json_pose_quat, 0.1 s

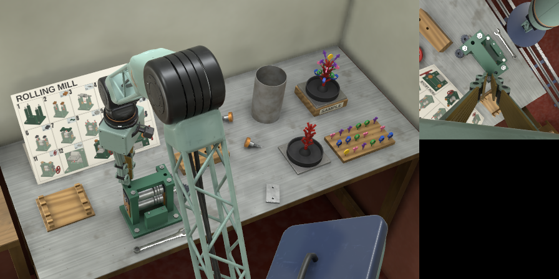R 32 -626 180, 1 0 -100, 74 67 0, 12. Base. Camera 411 469 1611, -34 -58 -74, -88 47 4
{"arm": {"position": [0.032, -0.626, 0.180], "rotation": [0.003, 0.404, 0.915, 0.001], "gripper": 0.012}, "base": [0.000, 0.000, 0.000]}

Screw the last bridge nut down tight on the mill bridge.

{"arm": {"position": [0.031, -0.627, 0.181], "rotation": [0.003, 0.407, 0.913, 0.000], "gripper": 0.023}}
